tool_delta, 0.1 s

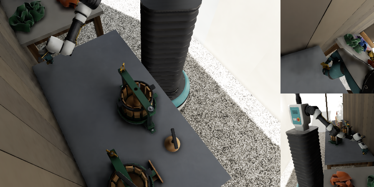R -564 1050 811, -3 100 2, -88 -4 47, 6, tips 15 32 124, 15 62 125, 7 45 63, -10 43 56, -22 42 51. Base. Camera 1104, -1 87 48, 100 1 0

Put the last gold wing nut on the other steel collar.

R508472474499499488494t501512496i502488496m500500500r500499500l500500500 B500500500
